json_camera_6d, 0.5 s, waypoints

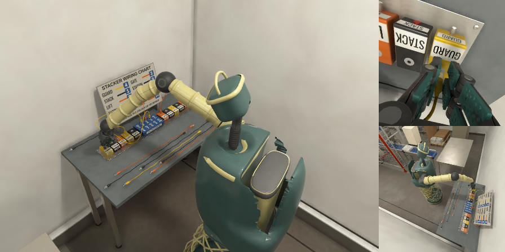R -568 125 1863, -29 54 79, -67 47 -57, 14. Base. Camera 2212, 1 -78 -63
{"arm": {"position": [-0.568, 0.125, 1.863], "rotation": [0.681, 0.696, -0.228, -0.671, 0.469, -0.574], "gripper": 0.014}, "base": [0.000, 0.000, 0.000]}

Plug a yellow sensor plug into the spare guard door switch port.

{"arm": {"position": [-0.569, 0.130, 1.868], "rotation": [0.712, 0.625, -0.319, -0.671, 0.472, -0.572], "gripper": 0.000}, "base": [0.000, 0.000, 0.000]}
